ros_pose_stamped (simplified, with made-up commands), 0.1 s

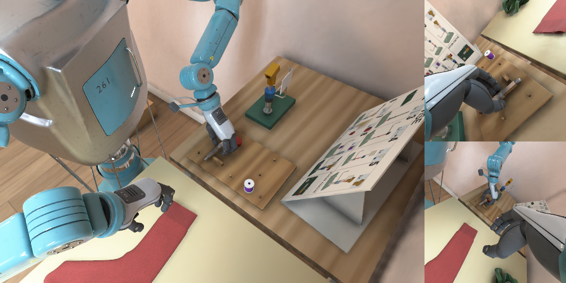R 387 -299 976, 0 0 -100, 38 93 0, 41, tips 15 19 124, 24 74 126, 6 75 125. L 423 14 806, -8 5 -100, -89 45 9, 24, tips 15 -28 124, 24 -68 125, 6 -68 125. Base. Camera 607 -470 1507, -24 56 -79, 95 31 -7
right_pose: {position: {x: 0.3870, y: -0.2993, z: 0.9764}, orientation: {x: 0.192, y: 0.981, z: 0.001, w: 0.001}}
right_gripper: {position: 0.0406}
right_thumb: {thumb_x: 0.0154, thumb_y: 0.0189, thumb_z: 0.1244}
right_index: {index_x: 0.0239, index_y: 0.0743, index_z: 0.1256}
right_middle: {middle_x: 0.0060, middle_y: 0.0748, middle_z: 0.1254}
left_pose: {position: {x: 0.4227, y: 0.0135, z: 0.8065}, orientation: {x: 0.521, y: -0.852, z: -0.040, w: 0.021}}
left_gripper: {position: 0.0245}
left_thumb: {thumb_x: 0.0154, thumb_y: -0.0281, thumb_z: 0.1239}
left_index: {index_x: 0.0238, index_y: -0.0675, index_z: 0.1250}
left_middle: {middle_x: 0.0061, middle_y: -0.0676, middle_z: 0.1249}
base: {forward: 0.0000, left: 0.0000, turn_left: 0.000}

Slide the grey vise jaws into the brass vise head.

right_pose: {position: {x: 0.3870, y: -0.2994, z: 0.9765}, orientation: {x: 0.193, y: 0.981, z: 0.000, w: 0.001}}
right_gripper: {position: 0.0407}
right_thumb: {thumb_x: 0.0153, thumb_y: 0.0192, thumb_z: 0.1244}
right_index: {index_x: 0.0239, index_y: 0.0744, index_z: 0.1256}
right_middle: {middle_x: 0.0060, middle_y: 0.0743, middle_z: 0.1254}
left_pose: {position: {x: 0.4226, y: 0.0136, z: 0.8049}, orientation: {x: 0.521, y: -0.852, z: -0.040, w: 0.021}}
left_gripper: {position: 0.0239}
left_thumb: {thumb_x: 0.0155, thumb_y: -0.0264, thumb_z: 0.1241}
left_index: {index_x: 0.0239, index_y: -0.0671, index_z: 0.1253}
left_middle: {middle_x: 0.0061, middle_y: -0.0670, middle_z: 0.1251}
base: {forward: 0.0001, left: 0.0000, turn_left: 0.000}
